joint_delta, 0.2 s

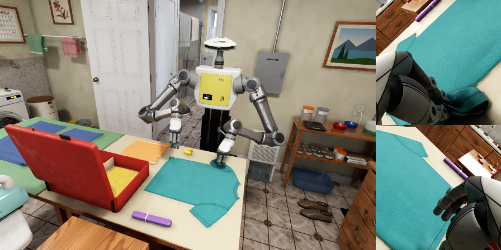R joints 28 40 -49 139 16 -94 58, 503 -126 935, 6 2 -100, 97 25 6, 59, tips 13 14 134, 25 89 135, 7 88 135, -11 89 131. L joints 14 35 -50 133 3 -86 52, 479 135 849, 4 -1 -100, -98 22 -4, 0, tips 17 -40 135, 25 -53 135, 8 -52 135, -11 -51 131. Torso joints 752. Base. Camera 1452 225 1497, -88 -27 -40, -31 95 4

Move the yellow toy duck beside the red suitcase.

R500500500500500500500499t500500500i500500500m500500500r500500500 L538495521508551451497501t505461480i495521490m497511494r500499500 B500500500
